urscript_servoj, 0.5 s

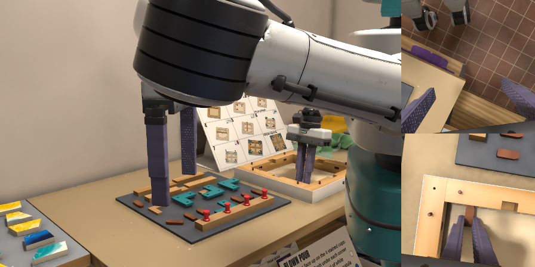R joints 73 118 -99 121 -89 60 -55, 221 -494 28, 8 12 -99, 83 -56 0, 15. L joints 108 40 -89 109 107 -97 71, 405 151 241, 0 0 -100, 0 100 0, 128. Torso joints 354. Base. Camera 206 727 458, 26 -94 -23, -97 -26 -2
servoj([1.2715, 2.0514, -1.7324, 2.1135, -1.5467, 1.0488, -0.9617]) # right
rq_move(224) # right
servoj([1.8854, 0.6965, -1.5543, 1.9080, 1.8719, -1.6952, 1.2321]) # left
rq_move(0) # left
set_torso([0.354])
set_base([0.000, 0.000, 0.0000])

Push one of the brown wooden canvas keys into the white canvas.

servoj([1.2268, 1.9529, -1.6437, 2.1997, -1.7013, 1.1799, -0.7080]) # right
rq_move(230) # right
set_base([0.000, 0.000, 0.0001])
